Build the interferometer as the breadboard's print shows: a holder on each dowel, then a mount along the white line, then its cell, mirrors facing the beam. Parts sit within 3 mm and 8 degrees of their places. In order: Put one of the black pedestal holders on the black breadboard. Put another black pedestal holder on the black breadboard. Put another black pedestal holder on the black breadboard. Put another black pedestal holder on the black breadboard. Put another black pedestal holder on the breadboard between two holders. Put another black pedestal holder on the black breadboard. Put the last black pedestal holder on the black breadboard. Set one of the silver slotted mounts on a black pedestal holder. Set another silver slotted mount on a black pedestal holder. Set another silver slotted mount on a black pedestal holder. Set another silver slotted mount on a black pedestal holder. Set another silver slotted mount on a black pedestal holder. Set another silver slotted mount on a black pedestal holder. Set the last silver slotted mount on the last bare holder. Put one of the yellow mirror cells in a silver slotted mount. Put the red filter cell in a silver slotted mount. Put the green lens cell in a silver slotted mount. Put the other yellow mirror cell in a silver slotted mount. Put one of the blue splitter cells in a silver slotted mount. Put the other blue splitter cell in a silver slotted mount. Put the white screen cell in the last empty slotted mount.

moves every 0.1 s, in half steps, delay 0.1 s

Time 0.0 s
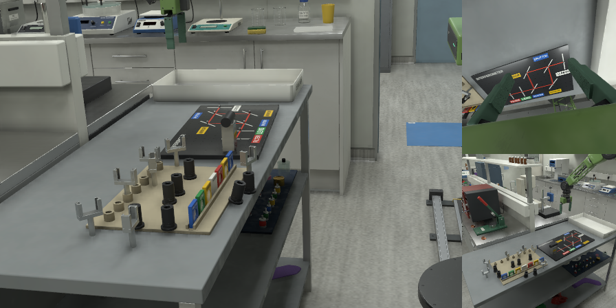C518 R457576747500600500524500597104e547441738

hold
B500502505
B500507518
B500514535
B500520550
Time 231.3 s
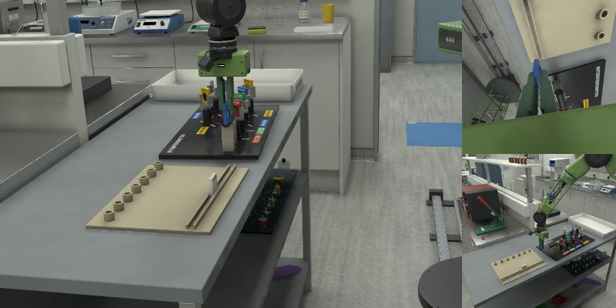C518 R493598619500600500403500526006e559446651

B487479490
B478468484
B475464481
B480469484
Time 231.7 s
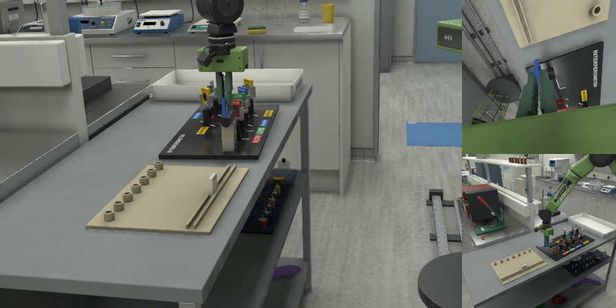C518 R492598634500600500404500528006e559446664

B488481490
hold
hold
hold
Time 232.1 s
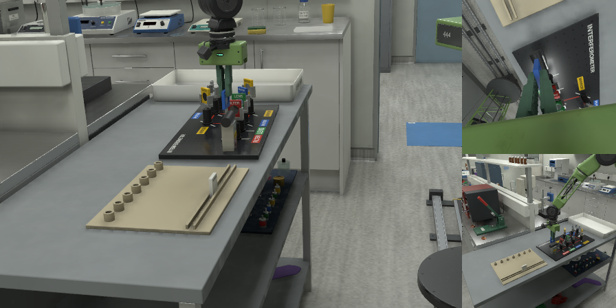C518 R492598652500600499405500531006e560446680

hold
hold
hold
R499494518500494500500
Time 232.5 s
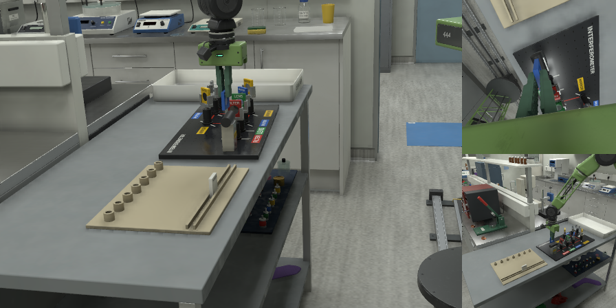C518 R492598651500600500405500531006e560446679

R496488539500488500500
R493488562500484500500
R489492576500480500500
R488496593500474500500
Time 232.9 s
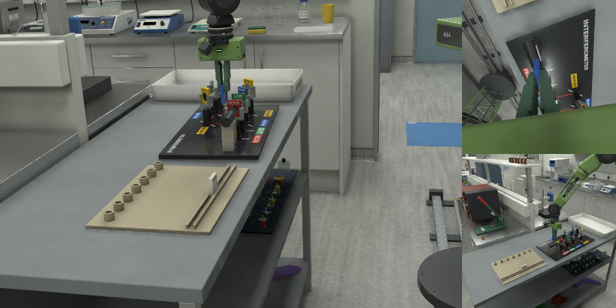C518 R491596661500600500402500522006e560443685

R487498605500472500500
R488498609500470500500
R488498609502470500500
R488498609502470500500
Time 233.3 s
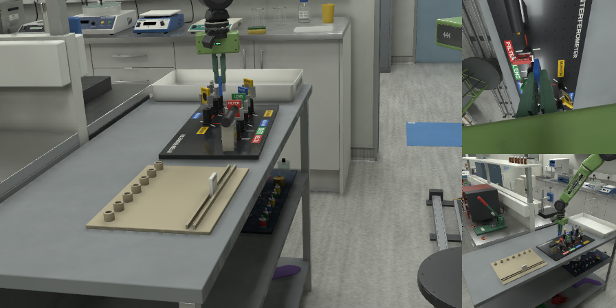C518 R489596681500600499400500503006e557441699

R486500607500470500500
R486500609500472500500
R488500609500472500500
R488500609502470500500
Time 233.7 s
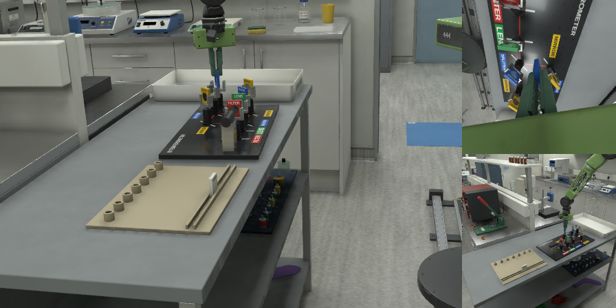C518 R486596705500600500402500481006e555440715

R488502609502470500500
R487506605500472500500
R487508601500472500500
R489510587500476500500
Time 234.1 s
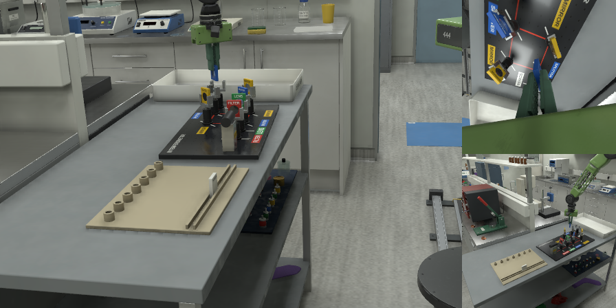C518 R484597731500600500410500457006e553440731

R490514570500480500500
R495518549502484500500
R496520529502490500500
R498514512500496502500
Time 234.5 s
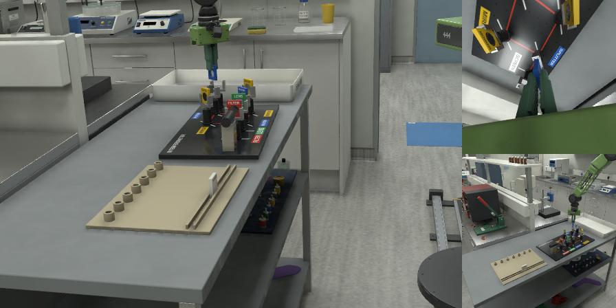C518 R482599744501600500416500445006e551443741

hold
hold
hold
hold
hold
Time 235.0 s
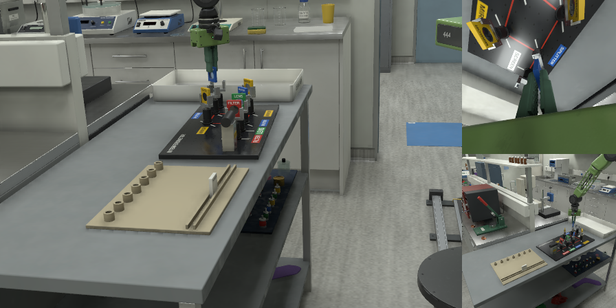C518 R482601746500600500417500444006e550444742

R502510500
R502518500
R500518500500502500500
R500512500
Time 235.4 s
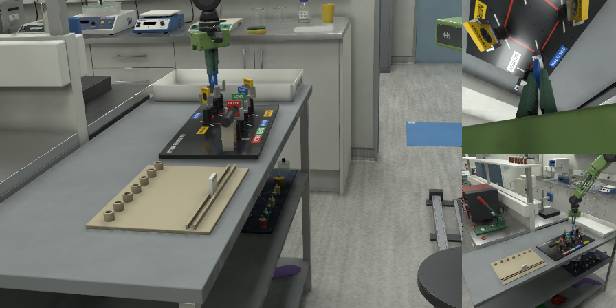C518 R482604746500600500417500444006e549446742

R500510500
R500512500
R500516500
R500518500
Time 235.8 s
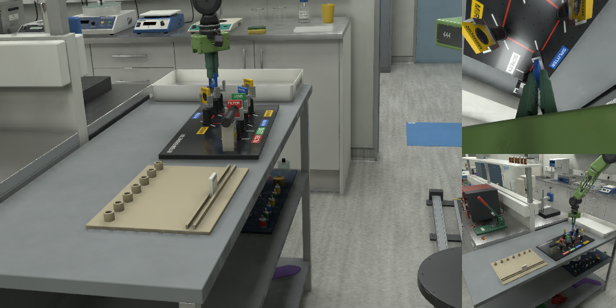C518 R482606746500600500417500444006e548447742

R500520500
R500518500
R500514500
R500508500
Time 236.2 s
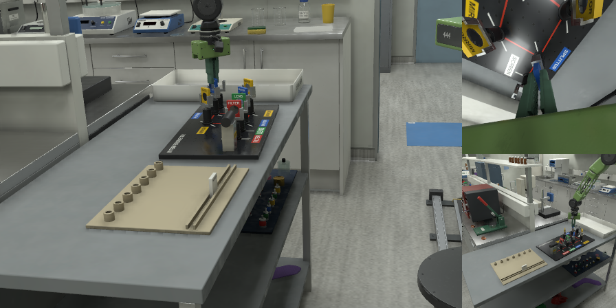C518 R482610746500600500417500444006e546450742

R500504500
hold
hold
hold
R500500500500500500515
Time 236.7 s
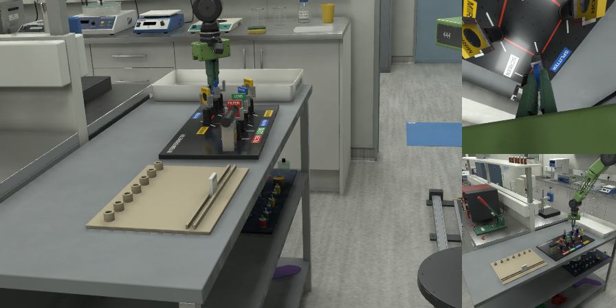C518 R482611746500600500417500444006e546451743

hold
hold
hold
hold
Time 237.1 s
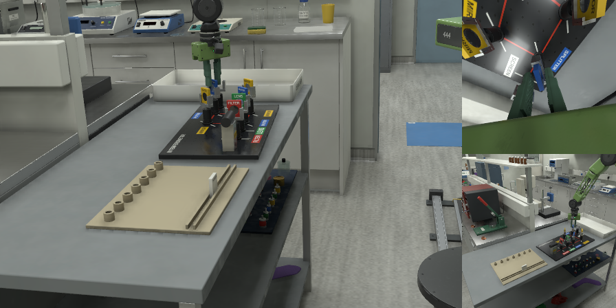C518 R482611746500600500417500444022e546451743

hold
R500480500
R499462496
R502454471500504500500
R502462443500510498500
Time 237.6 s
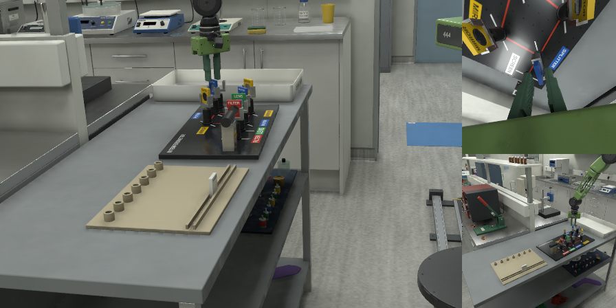C518 R482607746500600500417500444022e547448742

R501474415500512498500
R501484401500514500500
R502492393500516500500
R502496393500514500500
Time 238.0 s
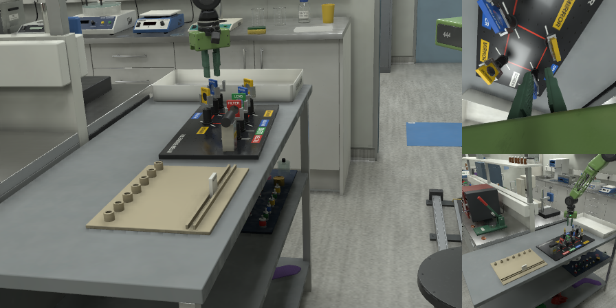C518 R482600726500600500412500453022e550444731

R502498393500514500500
R502500391500516500500
R502502391500516500500
R502500391500514500500
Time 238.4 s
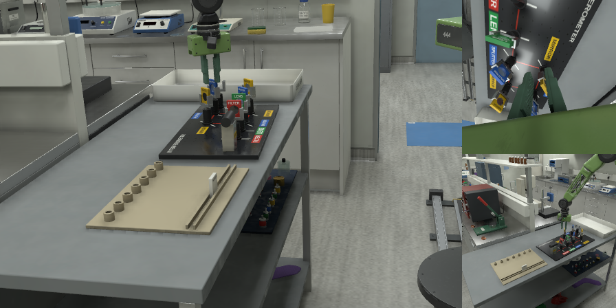C518 R482600702500600500407500464022e551445715

R502498393500514500500
R504500392498514500500
R502502393498514500500
R502500393500516500500
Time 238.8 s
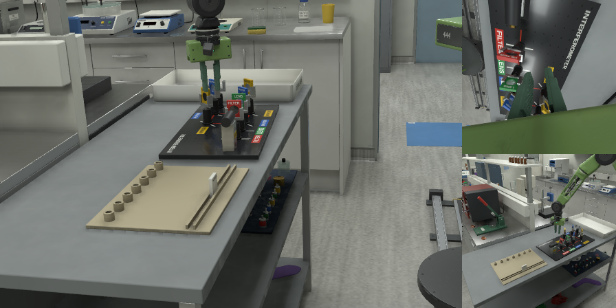C518 R483600678500600500403500474022e553447699

R502500391500516500500
R502500391500514500500
R502500391500514500500
R502500393498514500500
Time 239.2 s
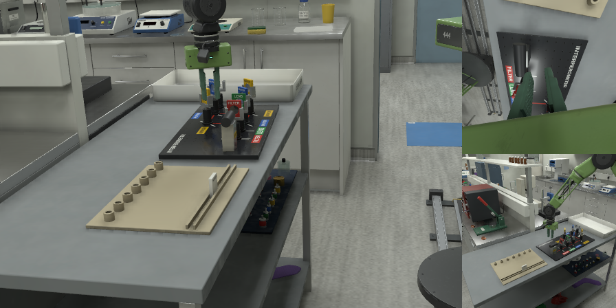C518 R483600654501600501401501486022e555451684

R502502393498514500500
R502500393500516500500
R502500391500516500500
R502500391498514500500
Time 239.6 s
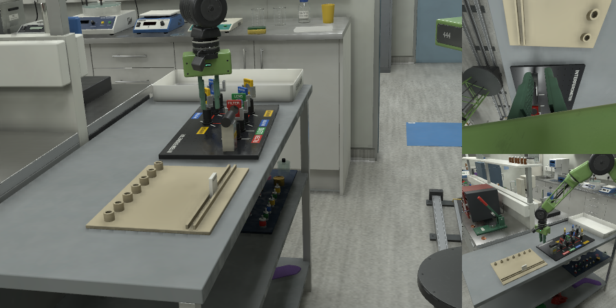C518 R483600633501600500400501496022e557456669

R502502393498514500500
R502504393500514500500
R502510393500514500500
R502520394500516500500
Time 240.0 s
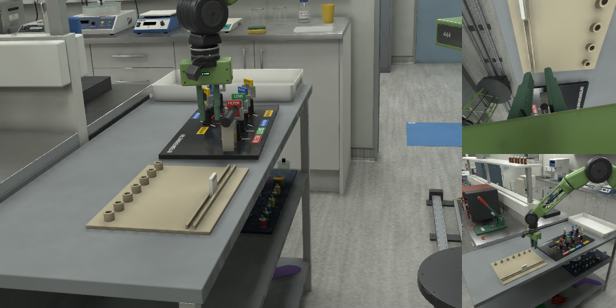C518 R483601606501600500400501508022e560464655

R504534402500516500500
R501548413498514502500
R501558437498512502500
R502558461498510500500
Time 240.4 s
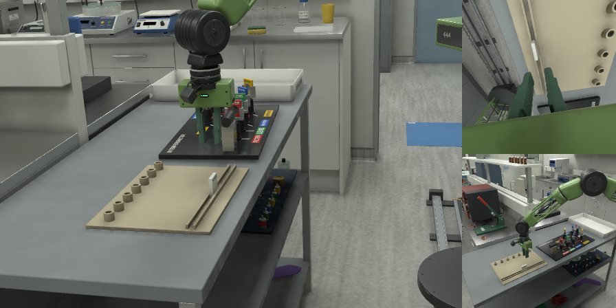C518 R484609586500600500402500519022e561478642

R499550482500506500500
R499538492500504500500
R502520498
R500504500
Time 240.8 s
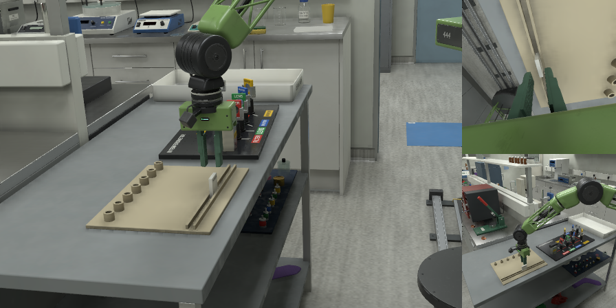C518 R484619582501600500403501524022e560489638

hold
hold
R500514500
R500528500
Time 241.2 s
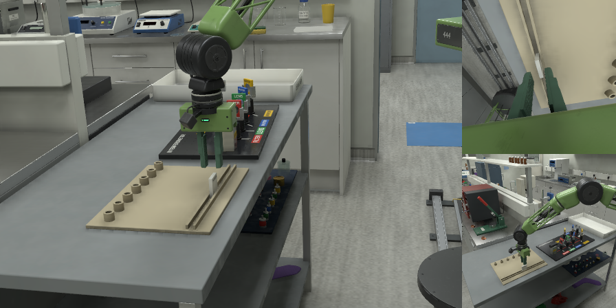C518 R484619582501600500403501524022e560489638

R498538500
R498536500
R500530500
R500520500
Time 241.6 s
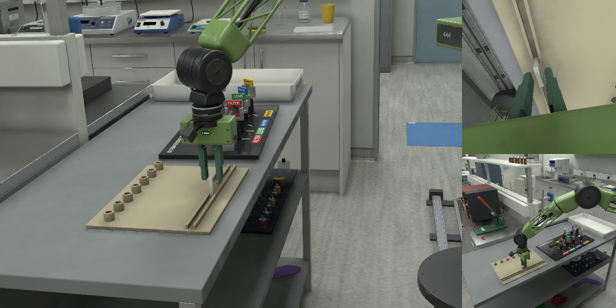C518 R484627582501600500403501524022e558494637

R500510500
hold
R502500500500500500478
hold
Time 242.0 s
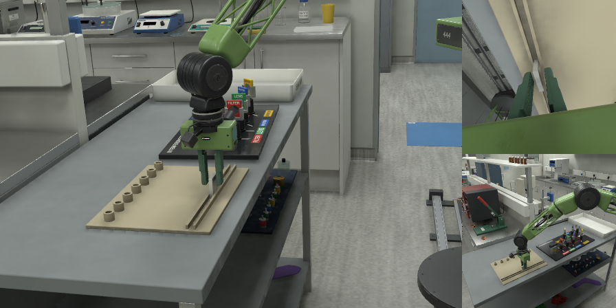C518 R484629582501600500403501524022e558496637

R500500500
hold
hold
hold
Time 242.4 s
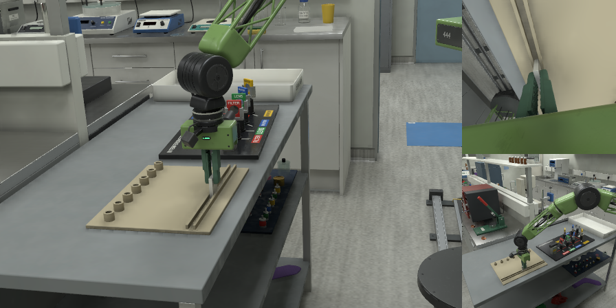C518 R484629582501600500403501524007e558496637

hold
hold
R500482500
R500462500
R500452500
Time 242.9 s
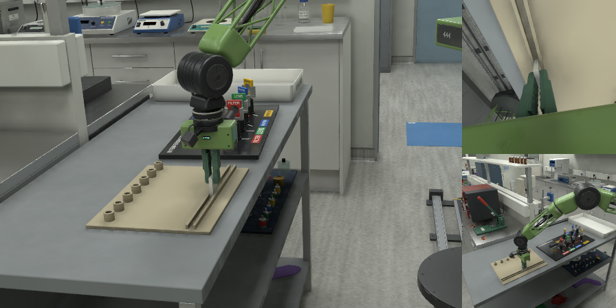C518 R484628582501600500403501524006e558495637

R500460500
R500478500500500500500
hold
hold
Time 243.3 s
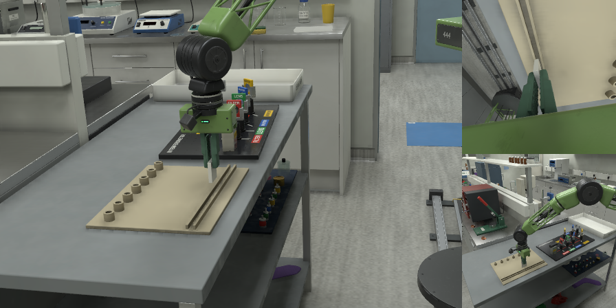C518 R484619582501600500403500524006e560489638

hold
B501500496
B501500485
B500500469
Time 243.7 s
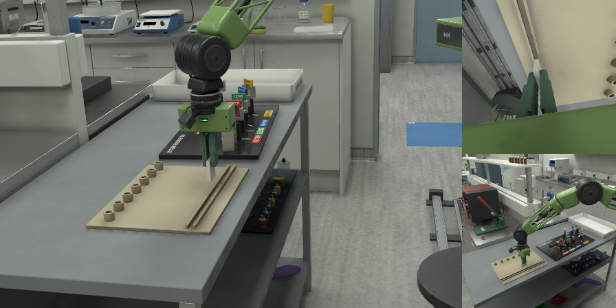C518 R482619584500600500403500525006e559489638

B499500454
R498498502 B499500442
B500500435
B501500431
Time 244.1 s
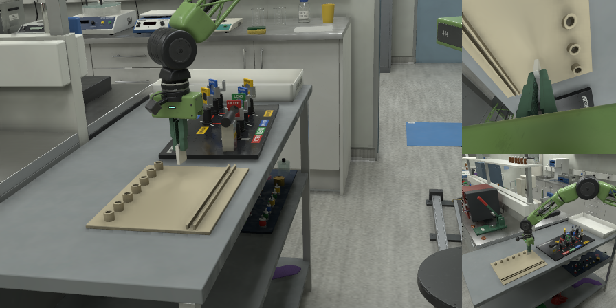C518 R462619619500600500408500539006e548489658

B500500432
B499500438
B500500447
B501500460
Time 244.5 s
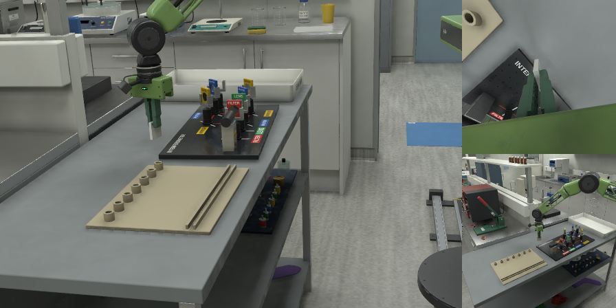C518 R443619670500600499417501556006e534489692

B501500475
B500500490
hold
hold
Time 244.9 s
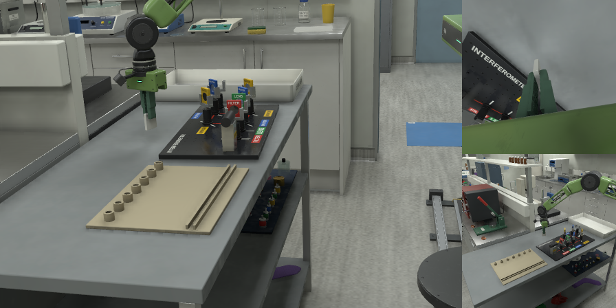C518 R439619688501600499421501562006e531489707

hold
hold
R500480500500506500500
R503458504500512500500
